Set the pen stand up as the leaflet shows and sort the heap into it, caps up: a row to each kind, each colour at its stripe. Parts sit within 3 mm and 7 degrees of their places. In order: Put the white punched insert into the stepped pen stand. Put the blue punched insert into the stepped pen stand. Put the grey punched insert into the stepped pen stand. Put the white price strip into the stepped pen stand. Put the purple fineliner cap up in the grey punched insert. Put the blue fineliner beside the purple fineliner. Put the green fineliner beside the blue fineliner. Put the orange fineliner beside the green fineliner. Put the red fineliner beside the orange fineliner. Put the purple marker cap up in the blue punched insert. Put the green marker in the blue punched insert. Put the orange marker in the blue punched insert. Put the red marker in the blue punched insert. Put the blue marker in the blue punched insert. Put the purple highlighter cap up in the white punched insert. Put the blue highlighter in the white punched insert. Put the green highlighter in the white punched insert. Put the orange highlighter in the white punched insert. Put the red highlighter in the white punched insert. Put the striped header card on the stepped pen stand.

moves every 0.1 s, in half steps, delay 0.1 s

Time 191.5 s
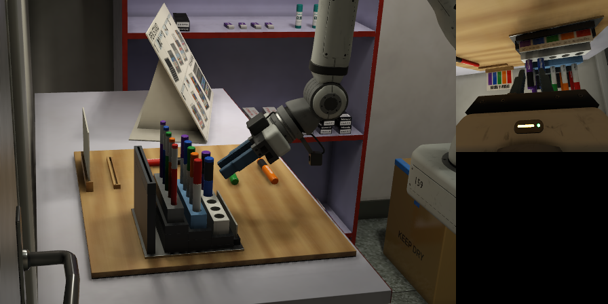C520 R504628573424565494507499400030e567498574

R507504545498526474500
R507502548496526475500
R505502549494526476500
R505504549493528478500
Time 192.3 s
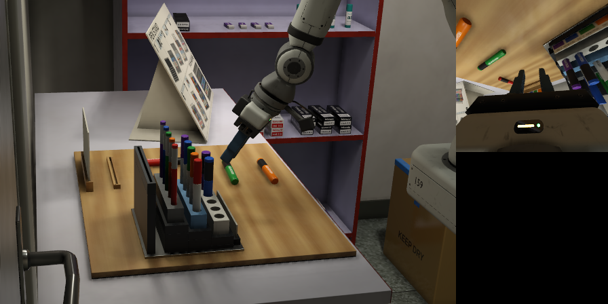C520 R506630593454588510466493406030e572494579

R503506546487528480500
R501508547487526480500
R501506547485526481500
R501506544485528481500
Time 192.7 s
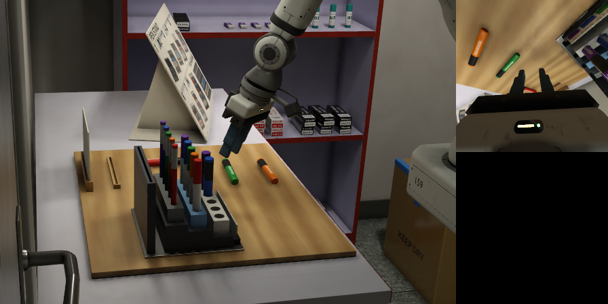C520 R507631603470595509446491416030e570497584

R502508542484526482500
R502508539484526482500
R501508537482526483500
R499508538482526483500
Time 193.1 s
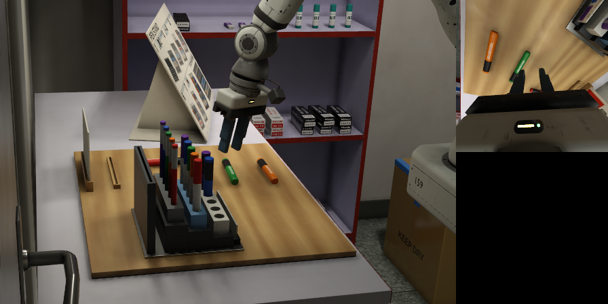C520 R507633612484599501429489431030e567501591

R500510536479524483500
R500510533479524483500
R499508531478524484500
R499508528478522484500
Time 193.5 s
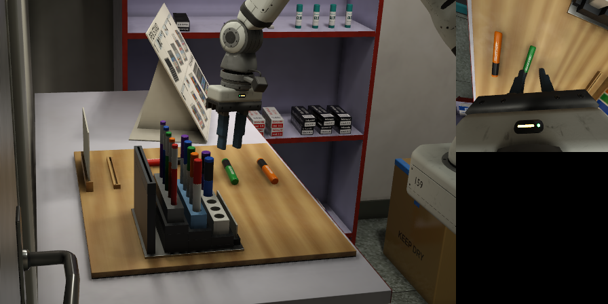C520 R507635620495599487416489447030e563508600

R498510527475520484500
R498510524475520484500
R499510521475520484500
R499510518473518485500
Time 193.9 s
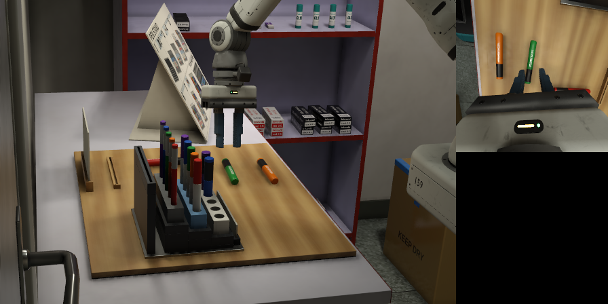C520 R507637626504595469407492463030e559517610

R499510516472516486500
R500510513472516486500
R500510510472514486500
R500510507475510487500
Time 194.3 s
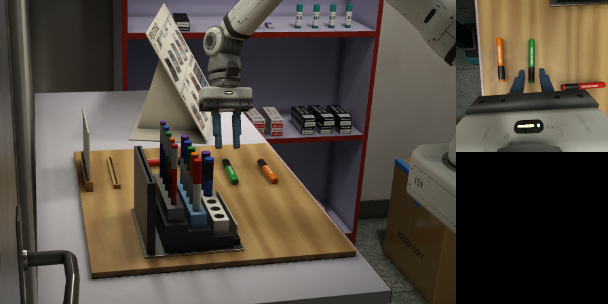C520 R507639629509585449403496476030e557529619

R500510503480506490500
R500510500488504494500
R500506500493504498500
R500502500497502500500
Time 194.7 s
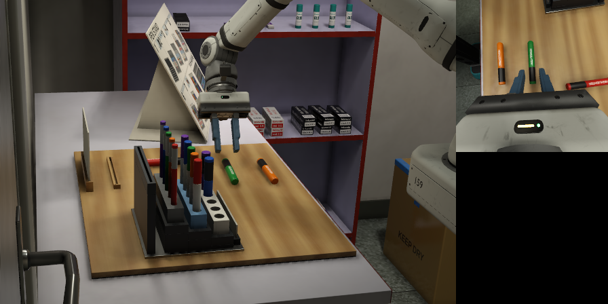C520 R507641629511577438402499481030e555536623

hold
hold
R500518500
R500536500
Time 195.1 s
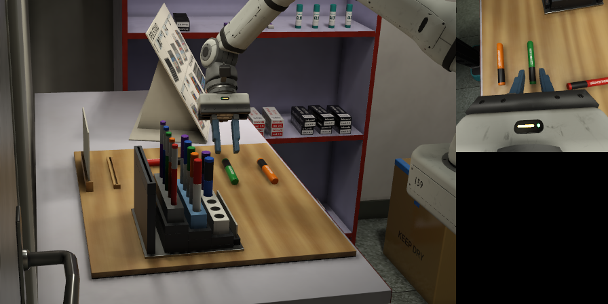C520 R507642630511577437402499482030e555537623

R500538500
R500528500500500500471
R500514500
R500506500
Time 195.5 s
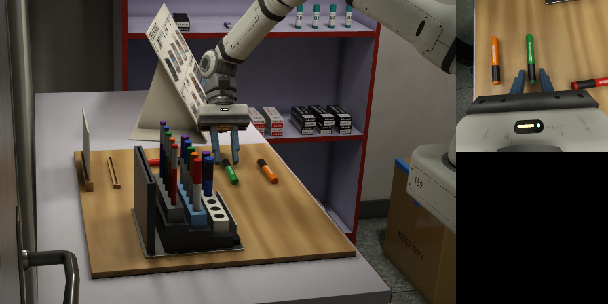C520 R507649629511577437402499482030e553541624

hold
hold
hold
hold
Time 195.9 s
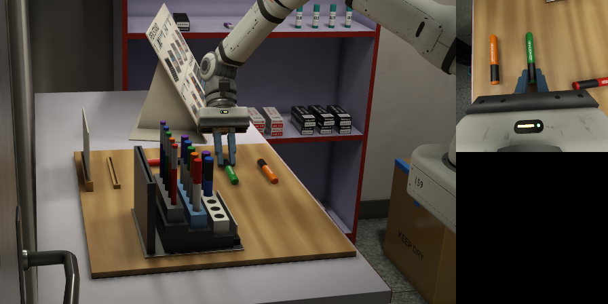C520 R507649629511577437402499482016e553541624

hold
R502482499507498502500
R503466498514494505500
R507460490522488509500
R511464484527484512500
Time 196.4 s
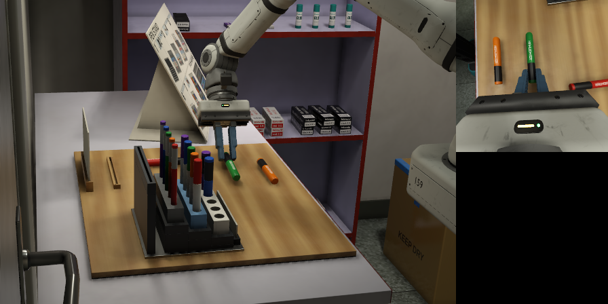C520 R507644629511583445403497477016e555532620

R513464477530482512500
R515466471530480512500
R516466465528478514500
R516468462525478513500
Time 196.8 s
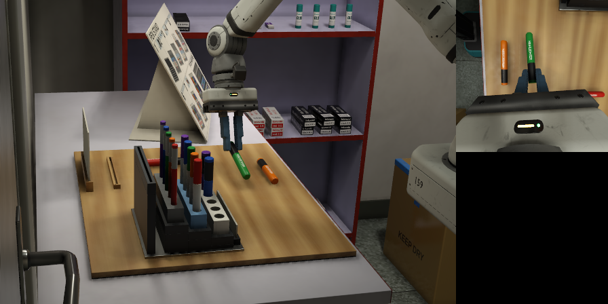C520 R510636622508594467408494462016e560515608

R517468459524476514500
R516468455521474514500
R515470453521474514500
R512472453519474515500
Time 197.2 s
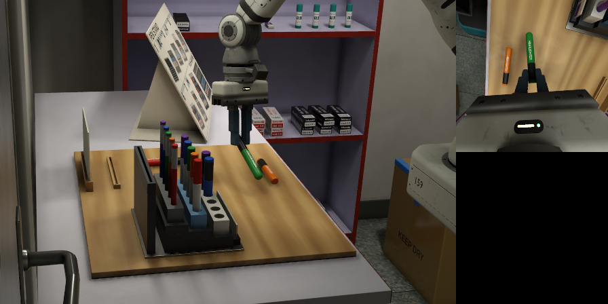C520 R514630613502599485417493444016e567502595

R509472453518472517500
R508472451518472517500
R504474449516472518500
R502476450515472519500
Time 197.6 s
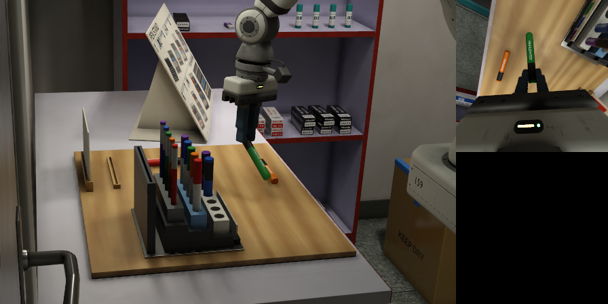C520 R515624602491600498432492427016e575493584

R498476451515472519500
R497476450513472520500
R494478449513472520500
R492480451512472519500
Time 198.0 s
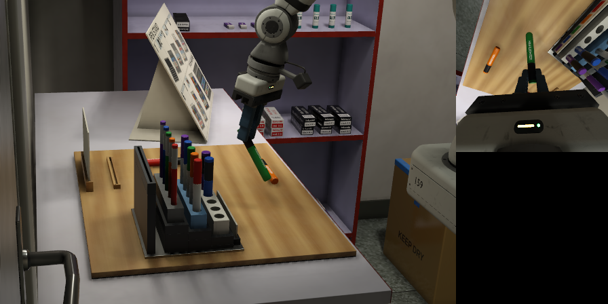C520 R514619591476597505451492413016e583488575

R489480450510472520500
R485480451510472523500
R484482449508472524500
R481482449507472522500
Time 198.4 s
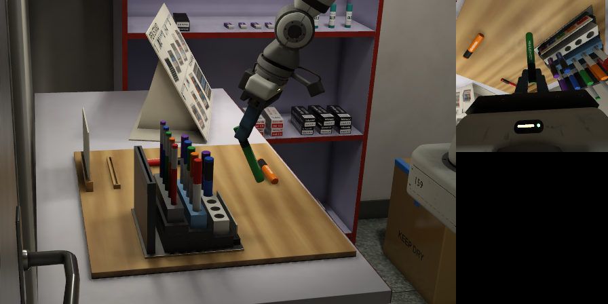C520 R511614580459591506472493404016e588485570

R479484450507472522500
R478486449506472524500
R477488447506472524500
R475488448504472525500
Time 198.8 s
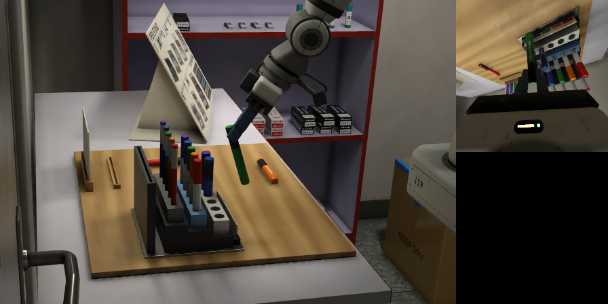C520 R506611569443582500494496400016e590485567

R476492453502472526500
R477494457502472526500
R479498463501474524500
R482502471500478520500
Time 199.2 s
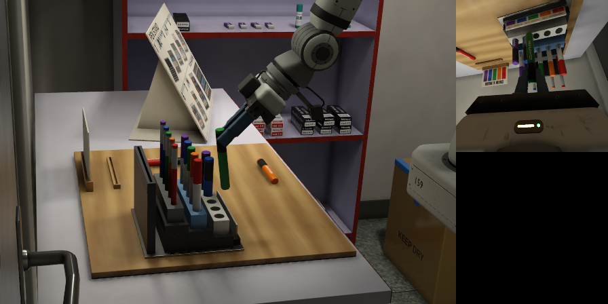C520 R501610559430570489515499401016e585486566

R487508480499484516500
R492512486499488511500
R497508492498494507500
R499504498500498503500
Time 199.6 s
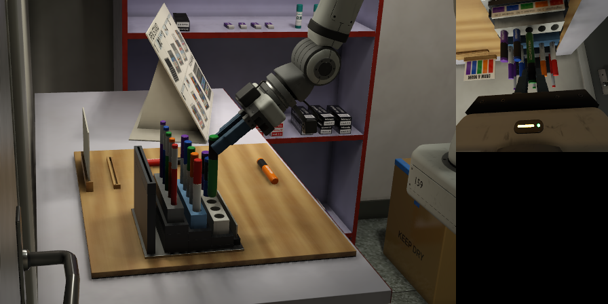C520 R499612556425564481524500403016e580489566

R501500502
hold
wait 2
R502506499
R502514499
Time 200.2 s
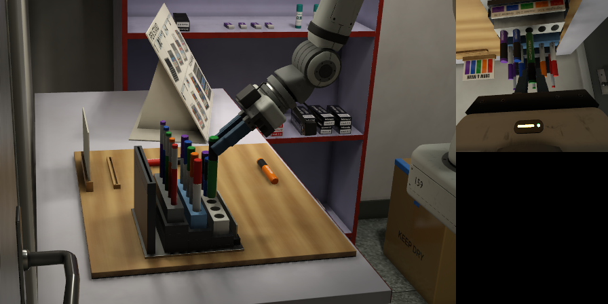C520 R499612556425564482524500403016e579489566

R500520500
R500524500
R500532500
R500542500
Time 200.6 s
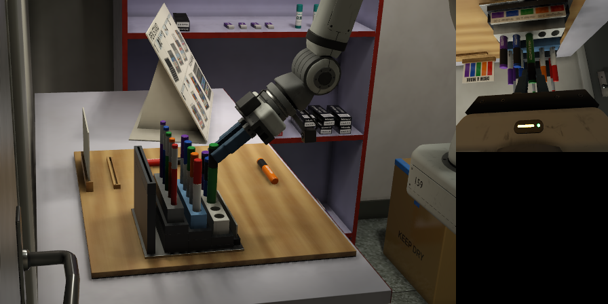C520 R499617556425564482524500403016e573493567

R498538501
R500530500500500500510
R502516499500500500505
hold
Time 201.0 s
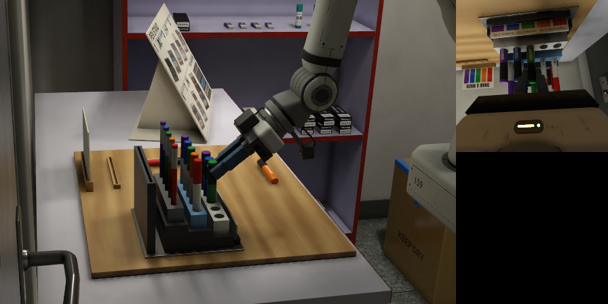C520 R499624556425564482524500403020e566497567

hold
hold
hold
hold
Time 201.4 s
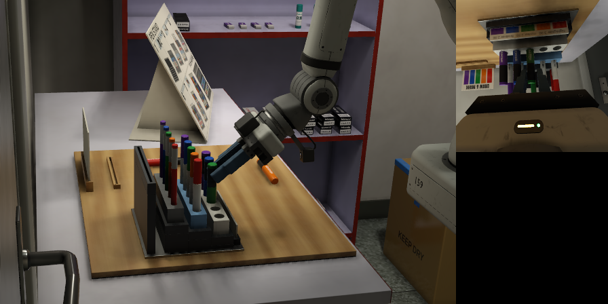C520 R499625556425564482524500403021e566497567

hold
R513486507500502497500
R527476515501506494500
R530478525502512486500
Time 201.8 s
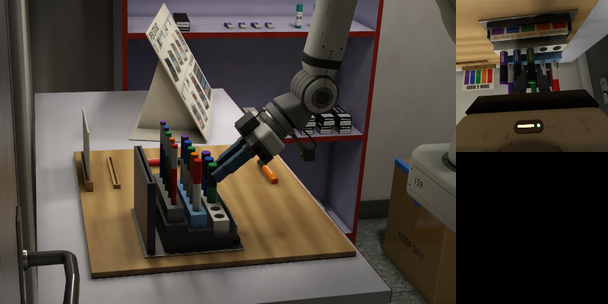C520 R501623557426565483523500403021e571494567

R525490536503520475509
R523498546504526472500
R522502551502526473500
R522504554498526474500
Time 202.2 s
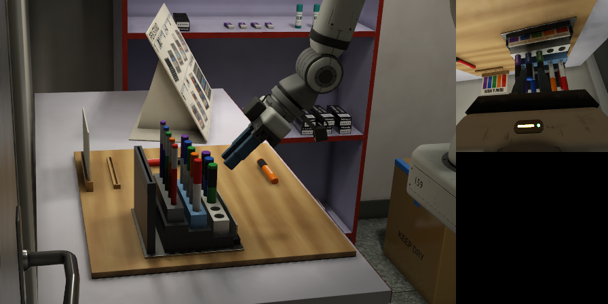C520 R507621565436577495507499400030e579489568

R518506557498528474500
R520506558496530475500
R520506558494530476500
R518510559494528476500
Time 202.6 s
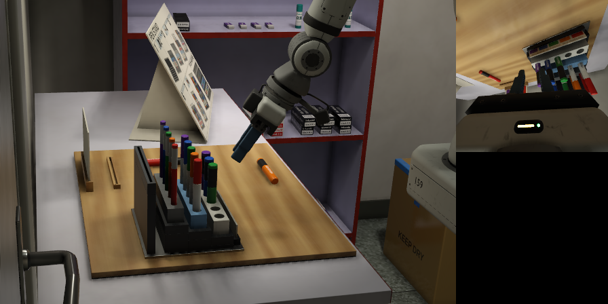C520 R511622578452588504486496401030e582488571

R516510561494528476500
R516510561493530478500
R518510562490530477500
R518512559489528479500
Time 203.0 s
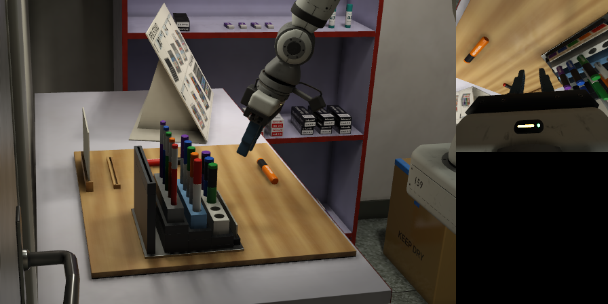C520 R515625590469595507463495407030e580490577

R516512556490528480500
R514512555490530480500
R516514553487530480500
R514514555485528481500
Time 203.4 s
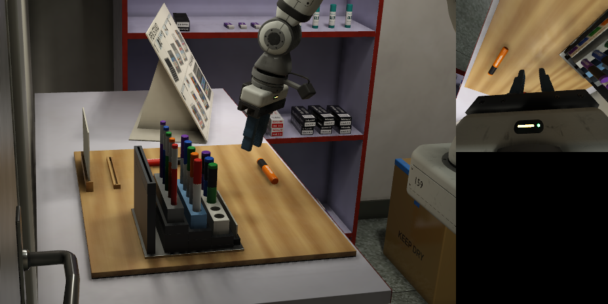C520 R519628603485599503443494418030e576493585

R515514552485528481500
R512514549484528482500
R511516547482526483500
R513516546481526482500
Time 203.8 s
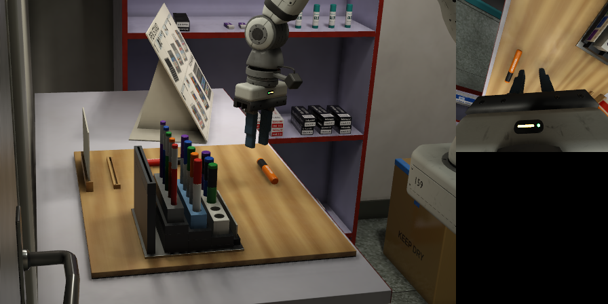C520 R522631614499600492426494433030e572499595

R511516544481526482500
R510516543479526483500
R509516538478526484500
R510516535475524484500
